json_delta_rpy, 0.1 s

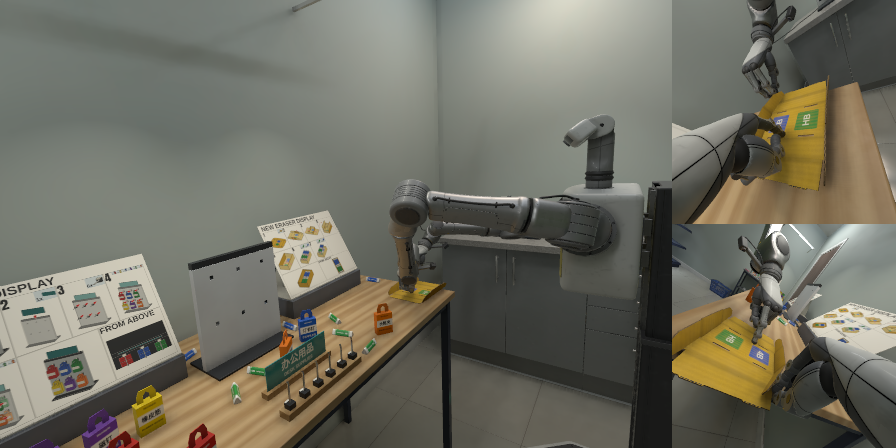R 714 -151 26, 8 30 -95, 23 92 31, 0, tips 17 44 134, 25 55 135, 7 53 135, -11 44 65. L 629 44 9, 1 -2 -100, -57 82 -2, 0, tips 27 -86 102, 31 -118 131, 5 -43 70, -11 -40 63. Base. Camera 6 1235 553, 62 -76 -17, -78 -62 -7

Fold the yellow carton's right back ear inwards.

{"right": {"position": {"x": -10.6, "y": 8.5, "z": 2.0}}}
